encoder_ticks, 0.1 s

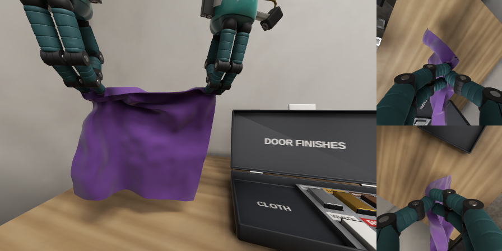R joints 109 46 -63 104 -86 90 63, 450 -5 303, 27 16 -95, -90 -32 -30, 0, tips 0 -16 143, 12 -6 144, -12 -4 144. L joints 99 73 -51 131 -81 103 102, 377 191 299, 31 6 -95, 89 34 31, 0, tips 0 16 143, 12 6 142, -12 4 144. Torso joints 473. Base. Camera 199 13 266, 98 14 -14, 14 -99 0
3287,2570,1335,3232,1066,3078,2767,0,0,-16,143,12,-6,144,-12,-4,144,3170,2875,1466,3534,1124,3216,3203,0,0,16,143,12,6,142,-12,4,144,473,0,0,2048

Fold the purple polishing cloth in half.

3287,2570,1334,3232,1066,3077,2767,0,0,8,131,12,-23,132,-12,-22,133,3170,2875,1466,3534,1123,3216,3203,0,0,-6,131,12,21,133,-12,23,133,473,0,0,2048
